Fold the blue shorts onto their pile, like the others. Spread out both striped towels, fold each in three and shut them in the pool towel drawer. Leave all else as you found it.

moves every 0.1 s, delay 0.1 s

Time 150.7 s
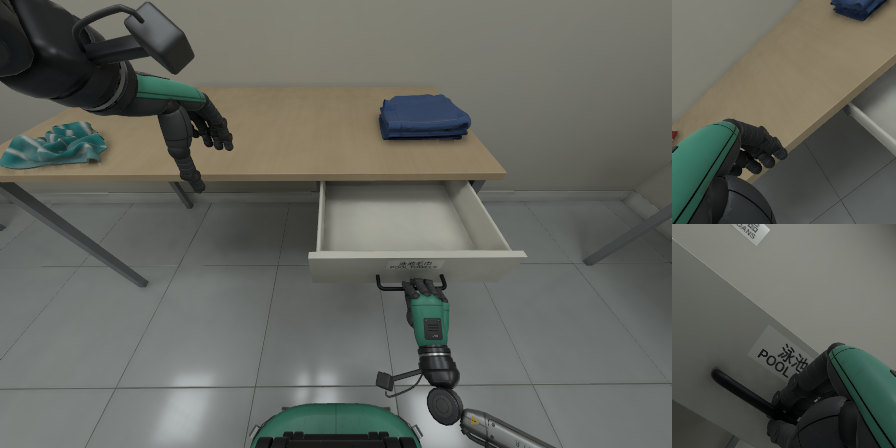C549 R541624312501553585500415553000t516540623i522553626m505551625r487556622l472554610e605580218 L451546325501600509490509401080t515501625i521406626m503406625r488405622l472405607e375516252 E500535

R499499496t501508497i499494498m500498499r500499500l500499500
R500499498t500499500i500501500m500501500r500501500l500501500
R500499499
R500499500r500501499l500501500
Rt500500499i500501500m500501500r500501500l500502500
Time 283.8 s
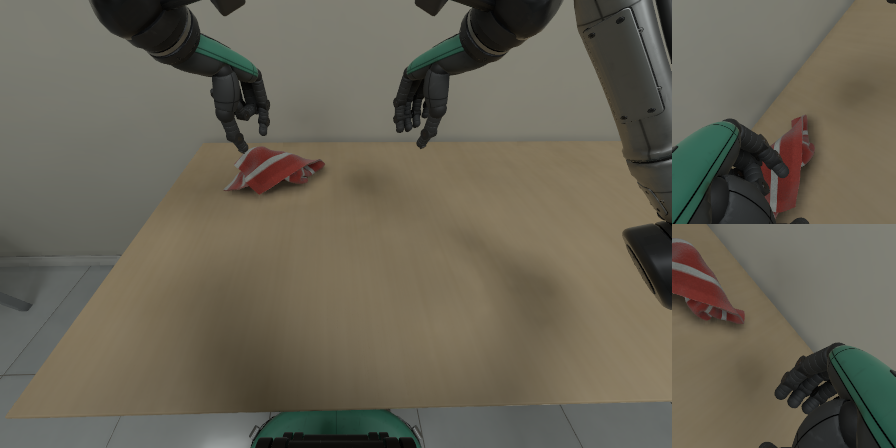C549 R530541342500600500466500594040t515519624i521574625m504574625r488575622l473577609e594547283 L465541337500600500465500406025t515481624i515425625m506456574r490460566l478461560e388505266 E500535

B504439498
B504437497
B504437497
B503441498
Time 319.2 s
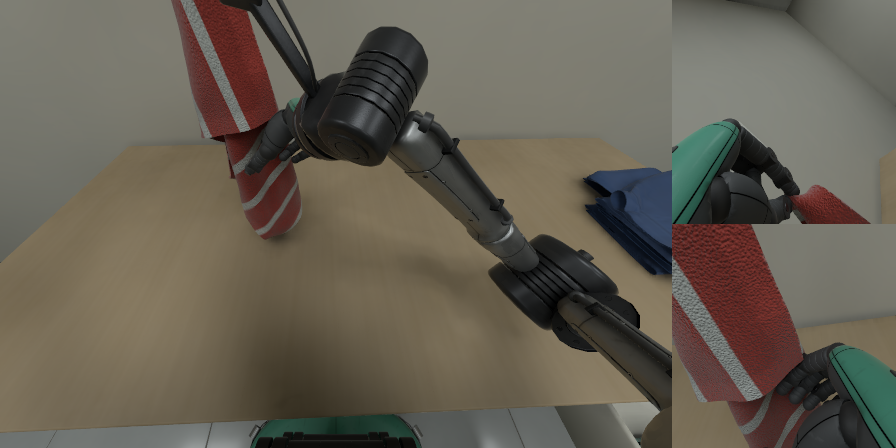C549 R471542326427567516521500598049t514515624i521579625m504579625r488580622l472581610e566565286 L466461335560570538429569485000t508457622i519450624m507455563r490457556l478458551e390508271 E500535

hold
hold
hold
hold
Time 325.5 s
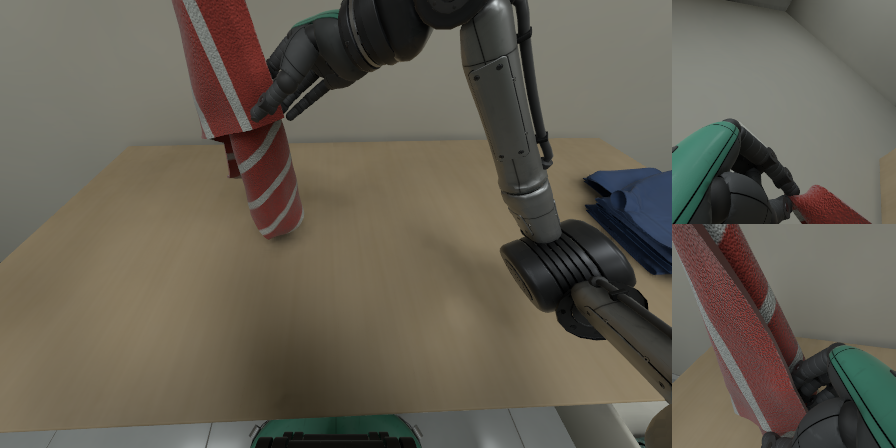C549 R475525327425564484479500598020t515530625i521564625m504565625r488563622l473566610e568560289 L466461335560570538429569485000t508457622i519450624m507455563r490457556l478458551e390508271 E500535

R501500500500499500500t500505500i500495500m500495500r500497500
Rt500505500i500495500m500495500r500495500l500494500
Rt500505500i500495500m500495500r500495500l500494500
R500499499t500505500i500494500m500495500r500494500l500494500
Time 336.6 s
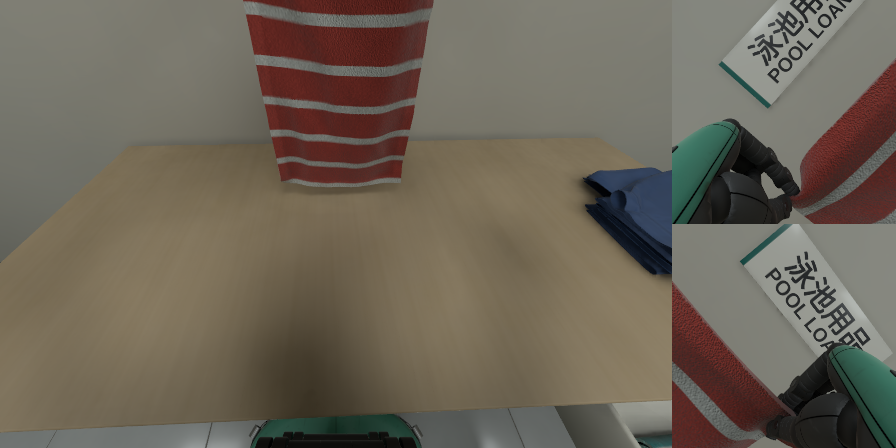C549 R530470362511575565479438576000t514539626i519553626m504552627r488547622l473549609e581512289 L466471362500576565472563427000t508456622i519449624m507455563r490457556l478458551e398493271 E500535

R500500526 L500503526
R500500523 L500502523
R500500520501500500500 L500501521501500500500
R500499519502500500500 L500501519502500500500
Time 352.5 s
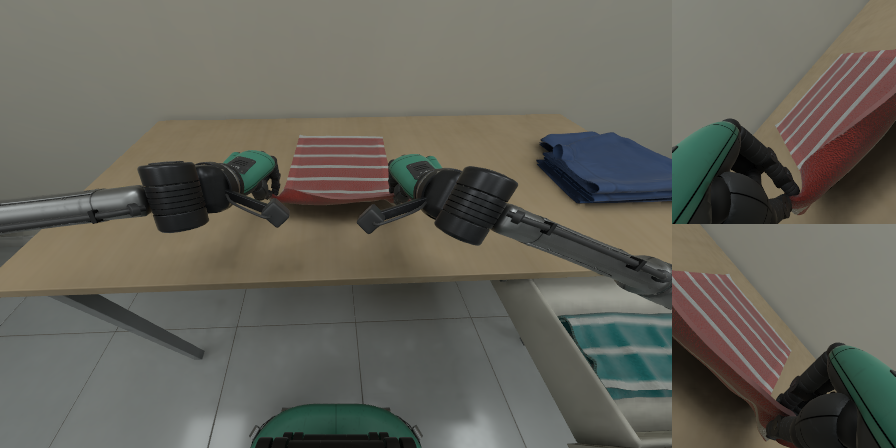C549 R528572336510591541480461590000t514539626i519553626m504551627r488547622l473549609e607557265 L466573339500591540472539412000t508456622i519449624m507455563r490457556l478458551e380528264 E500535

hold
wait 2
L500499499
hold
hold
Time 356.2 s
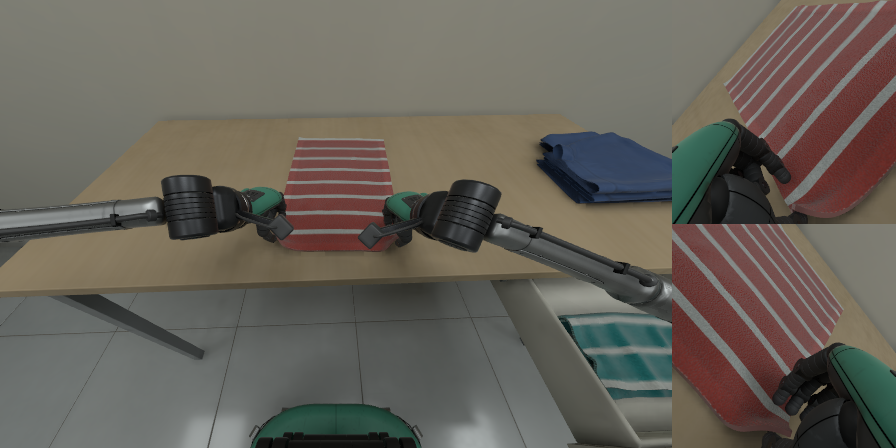C549 R529588325511599511480491598028t515526624i521569625m504568625r488567621l473568609e607560263 L466589328500599511472511405016t515475624i515431625m506456575r490460566l478461559e381529265 E500535

R500495491495500500500 L500495491495500500500
R500494492495500500500 L500493492495500500500
R500493494496500500500 L500492494495500500500
R500490498496500500500e498494506 L500489496496499500500
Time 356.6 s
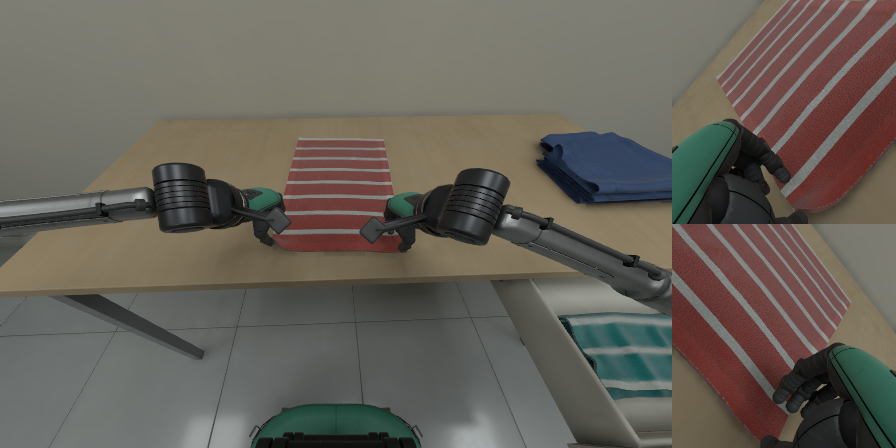C549 R529586322511599504480498598029t515525624i521569626m504569625r488569622l472571609e606559264 L466586325500600504472504404017t515475624i515431625m506456575r490460566l478461559e381528265 E500535

R499486500497501500500e497493508 L500486498497497500500
R500482501498502500500 L500481499498495500500
R500480502499502500500 L500479499498494500500
R500482502499502500500 L500481499499495500500
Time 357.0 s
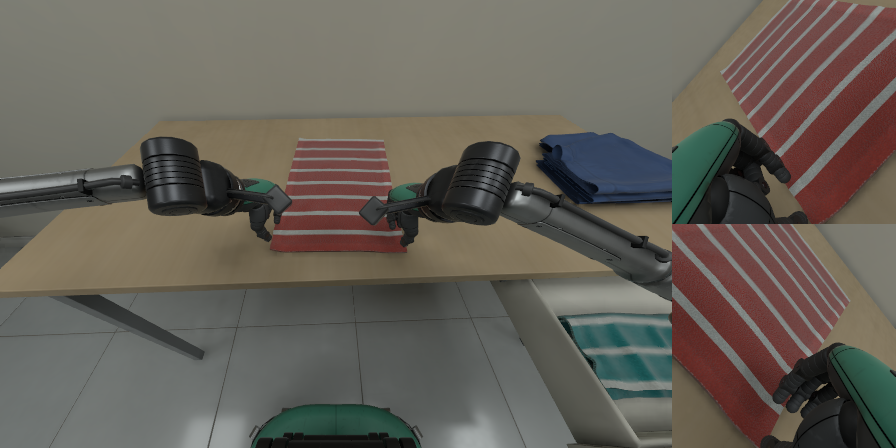C549 R529580322510599501482501598029t515525624i521569626m504569625r488569622l472571609e605557267 L466580324500600501477501403017t515475624i515431625m506456575r490460566l478461559e381526266 E500535

R500485501 L500484499499496500500
R500491501 L500491500
R500497500 L501496500500499500500
hold
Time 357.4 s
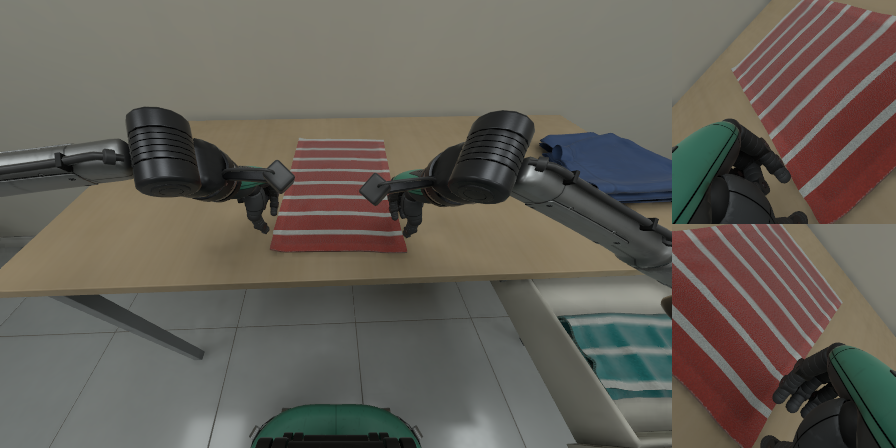C549 R529575322510599500483502599029t515525624i521569626m504569625r488569622l472571609e604555269 L466575324500600500482500402017t515475624i515431625m506456575r490460566l478461559e382523266 E500535

L500500500
R500501500 L500501500
R500507502500502502500 L502508501500499500500
R501515504501504504500 L504516503501498500500
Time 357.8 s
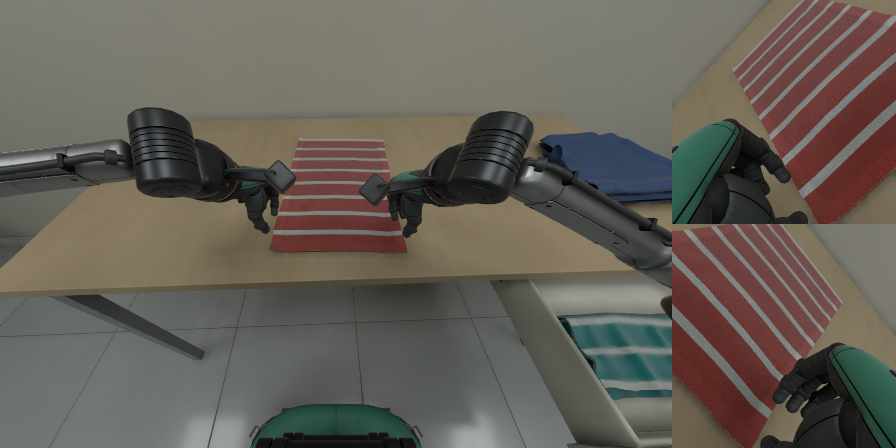C549 R529576323509600500484501599029t515525624i521569626m504569625r488569622l472571609e604556269 L467576324500600500482500402017t515475624i515431625m506456575r490460566l478461559e382524267 E500535

R502522505501505506500 L506522504502497500500
R501524506502505506500 L506524504502497500500e508506510
R501522505502504505500 L505522503501498500500
R501519504501503504500 L504519502501498500500
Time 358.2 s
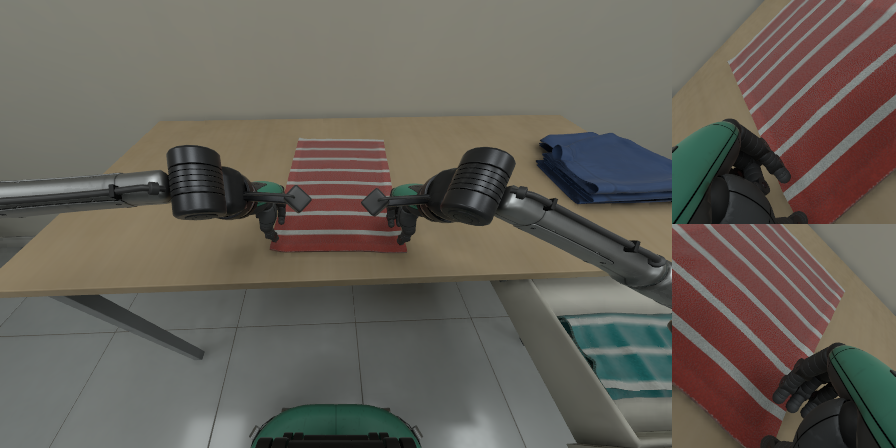C549 R529585325502600502490498599029t515525624i521569626m504569625r488569622l472571609e606559265 L469585326500600502486502401017t515475624i515431625m506456575r490460566l478461559e384526270 E500535

R500515502 L502515501
R500511500 L500512500
R500508500 L500509500
R500508499 L500507500
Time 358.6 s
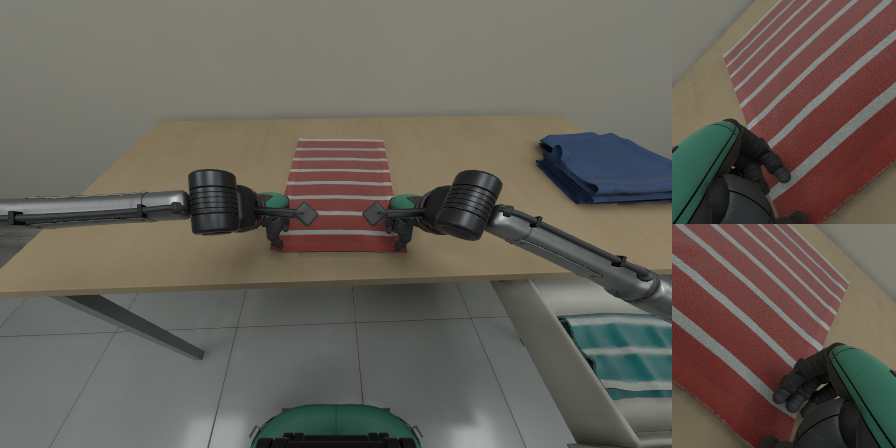C549 R529591326500600502492498600029t515525624i521569626m504569625r488569622l472571609e607561262 L469591326500600503487503401017t515475624i515431625m506456575r490460566l478461559e386529272 E500535

R500506499 L500505500
R500503500 L500503500
L500502500
hold
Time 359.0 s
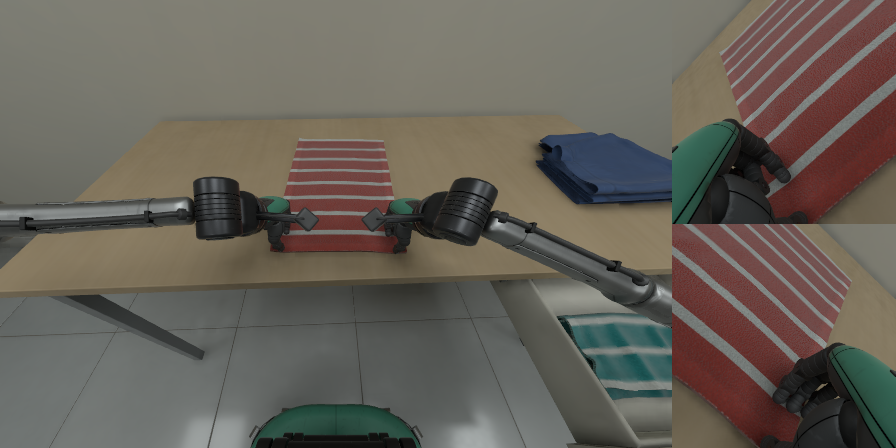C549 R529593326500600502492498600029t515525624i521569626m504569625r488569622l472571609e607562262 L470593326500600503487503401017t515475624i515431625m506456575r490460566l478461559e386530272 E500535

hold
Rm500500501 L500501500
L500502500
Ri499500500
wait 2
Rt500502500i500498500m500499500r500496500l500495500 Lt500497500i500502500
R500501501t501509498i500495499m500497499r500493500l500493500 L500502501t501491498i501508498m500500498r500500499l500500499
R500502502t501515496i500491498m500495498 L500502502t501484496i502515496m500500497r500500497l501500497
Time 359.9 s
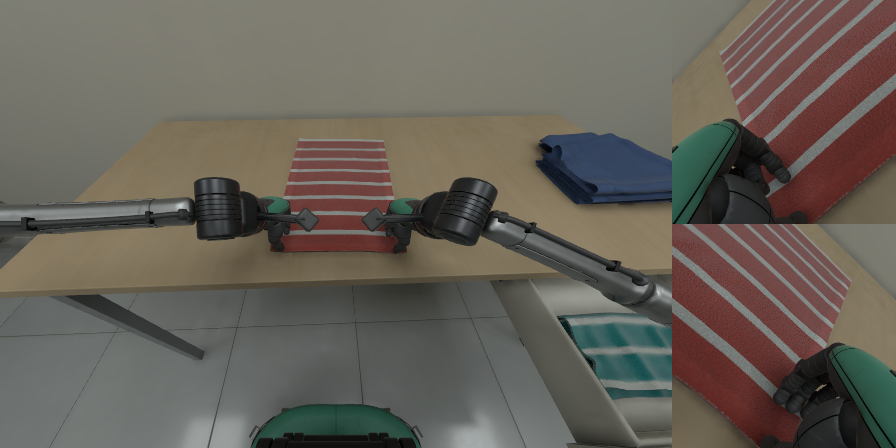C549 R529593326500600502492498600025t515527624i520567625m504568625r488566622l472567609e607562262 L470593327500600503487503401013t515473624i515433625m506456574r490460566l478461559e386530273 E500535

R500501503t501516496i500491498m500495499r500496500 L500502503t501483496i502516496m500500497
R500501503m500496499l500498500 Lt501489497m500500497r500500497l501499497
Rt501506499i500495499m500497500r500498500l500498500 L500500502t501493498i501507498m500500497r500500497l501499498
R500500501t500504499i500496499m500497500r500497500l500497500 L500500502t501492498i501508498m500500497l500499498
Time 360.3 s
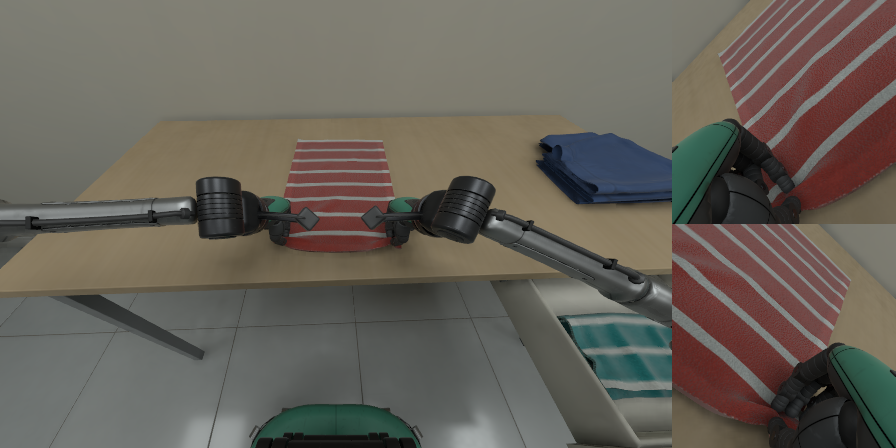C549 R529593327500600502492498600005t516541621i520560624m504562624r488562622l472564609e606562262 L470594327500600503487503401000t516462622i517444623m507456570r490460562l479460555e386530273 E500535

R499500502t500505499i500496499m500497500r500497500l500497500 L500500502t501491497i501508497m500500497r500500497l500500498
Ri500495499m500497500r500497500l500497500 Lt501490497i501509497m500500497l500500498
Rt500506498m500497500 Li501510497m500500497r500499497l500499498
Rt500507498i500494499r500498500l500498500 Lm500500497l500499498
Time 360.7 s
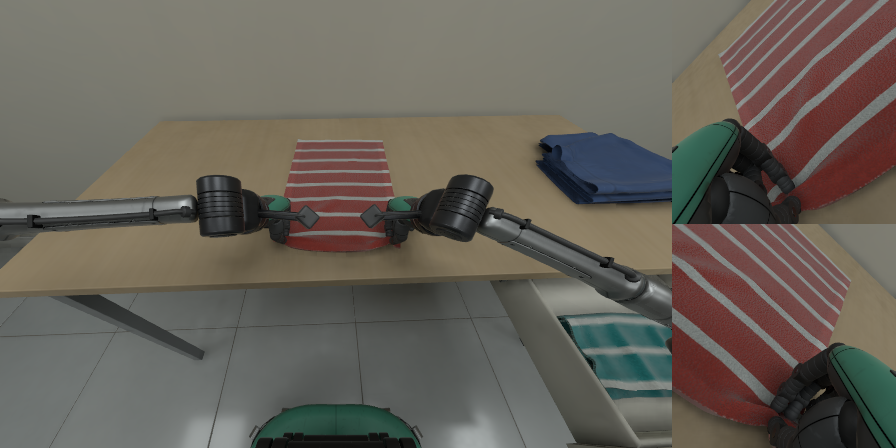C549 R529593327500600502492498600004t516541621i521559624m504560624r488558622l472560609e606562262 L470594328500600503487503401000t515462622i516444623m507456567r490460559l479460553e386530273 E500535

Ri500494498m500497499r500498500l500498500 Lt501489497m500500497r500499498
Ri500493498m500497499l500498500 L500501501t501488496i502511496m500499498r500499499l500499499
Rt500508497m500496499r500498500l500498500 Lm500499498
Lt501488496r499499499
Rt500509497 L500501500r499499499
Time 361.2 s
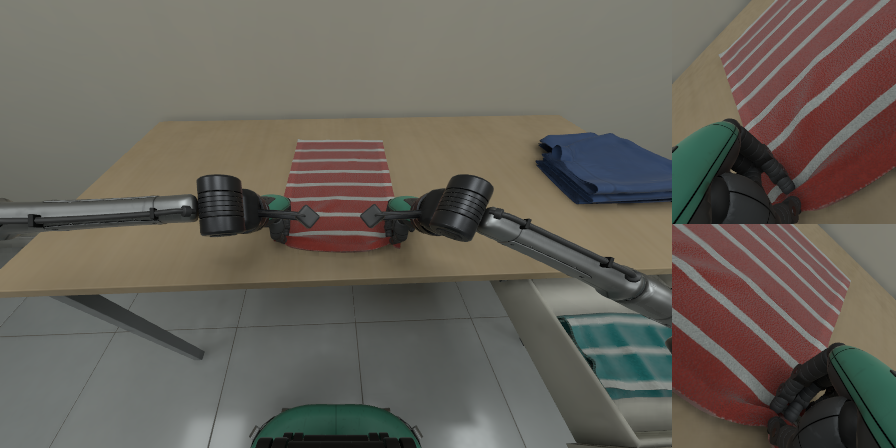C549 R529593327500600502492498600003t516541622i521559625m504558624r488556622l473557609e606562262 L470593328500600503487503401000t515462623i516444624m507455563r490458557l478458551e387530273 E500535

hold
Ri499492498l500499500 Lr500499499
Rr500499500 Li502512496
Rm500496499
R501500501t501510496i500492497l500499500 L500500500t501487496
R501499501r500499500 L500499500i502512495
R501497500i500492497 L500498500i502513495
R500495500 L500496501t501486495
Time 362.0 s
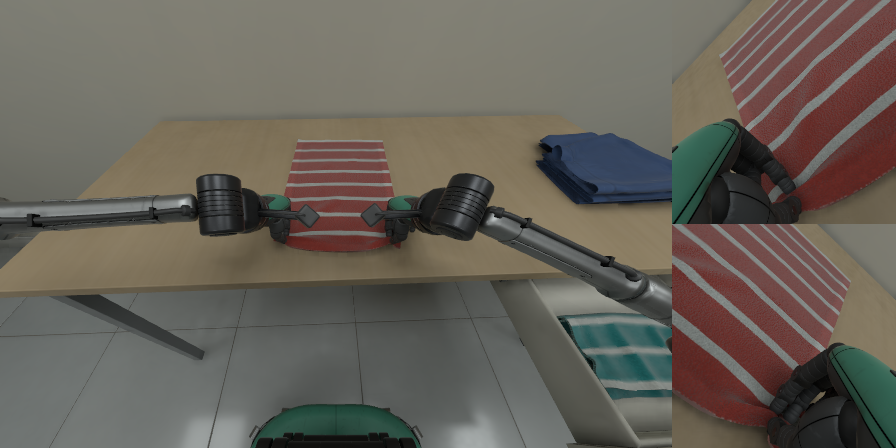C549 R529592327500600502492498600002t516541622i521558625m504557625r488554622l473556609e606562262 L470593328500600503487503401000t515462623i517444624m507455562r490457556l478458551e386530273 E500535

R500492501 L500492501
R500490502 L500490501
R500488502 L500487502499500500500
R500485503499500500500 L500484504e501490501
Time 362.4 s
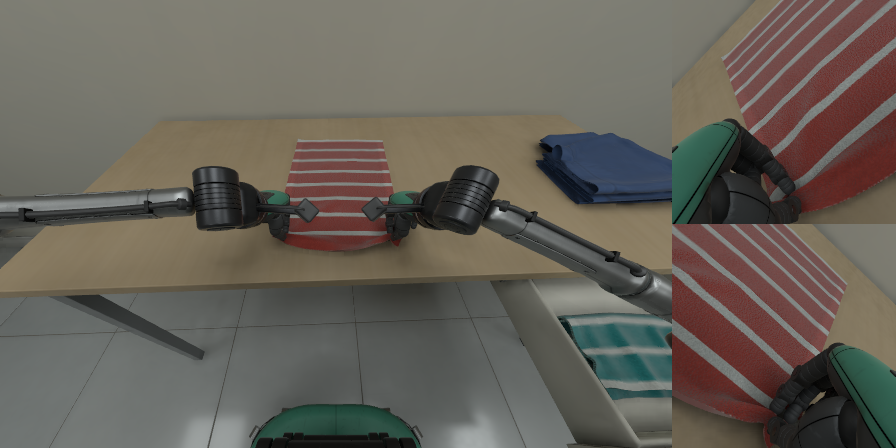C549 R529590328500600502492498600002t516541622i521558625m504557625r488553622l473555609e606561263 L470590328500600503487503401000t515461623i516444624m507455562r490457556l478458551e386529273 E500535

R500483505498500500500e497492510 L500483505498501500500
R500482506 L500483506
R500481508498499499500 L501481508498500500500
R500480511498499499500 L501480510498500500500
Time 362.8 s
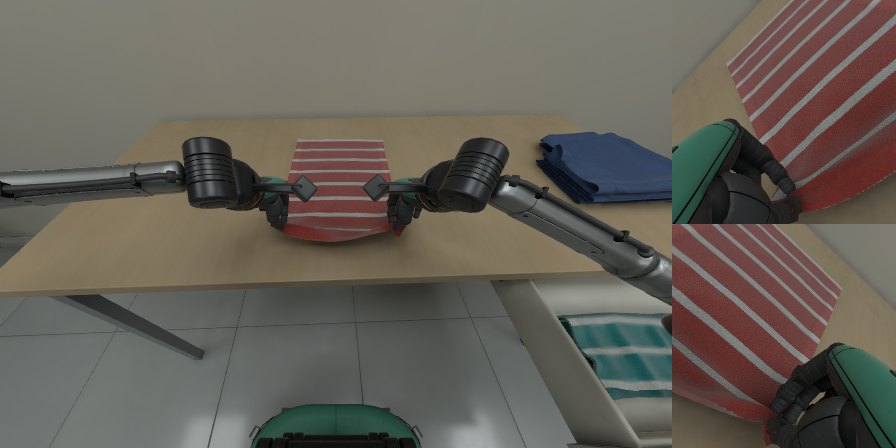C549 R529583330500600500492500600002t516541622i521558625m504557625r488553622l473555609e605558267 L470583330500600500487500401000t515461623i516444624m507455562r490457556l478458551e387525273 E500535

R500479515498500500500 L501478514498500500500
R500479517498500500500 L500478517497500500500
R501481518498499500500 L500480519497501501500
R501484519498499500500 L501484519498501501500
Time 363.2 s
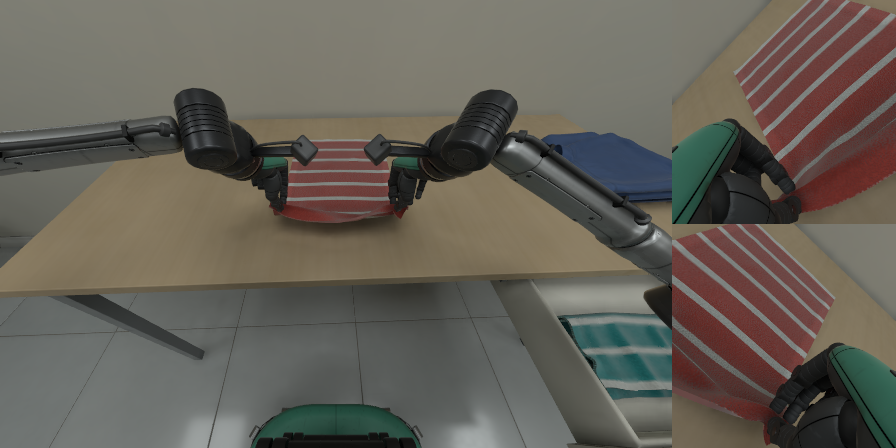C549 R529574335500600497491503600002t516541622i521558625m504557625r488553622l473555609e601556272 L470575336500600497487497401000t515461623i516444624m507455562r490457556l478458551e389522275 E500535

R500487518498500500500 L501487518498500500500
R500490517498500499500 L500490517e508492506
R500492517 L500492516499500500500e508493506
R501492517499500500500 L500492516499500500500
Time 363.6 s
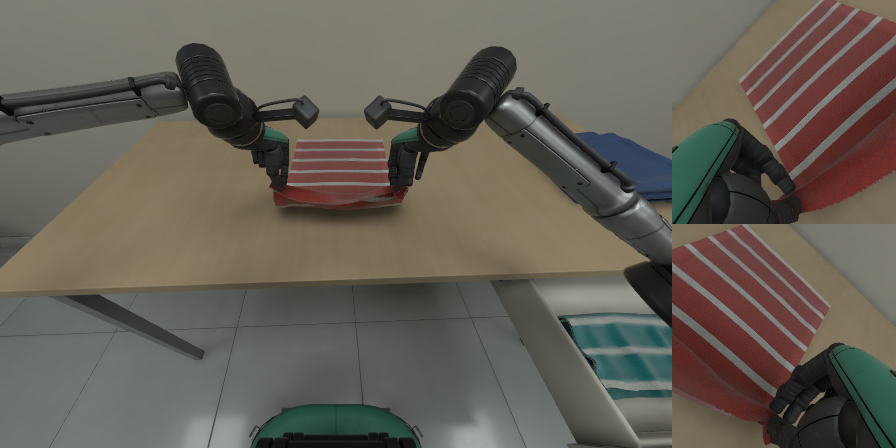C549 R530568344501600493490507599002t516541622i521558625m504557624r488553622l473555609e595552279 L470569344499600494486493401000t515462623i516444624m507455562r490457556l478458551e394519279 E500535

R501493517498500500500 L501494517498501500500
R500494517 L500495518
R500497518499500500500 L500497518499500500500
R500498519499500500500 L500497518499500501500
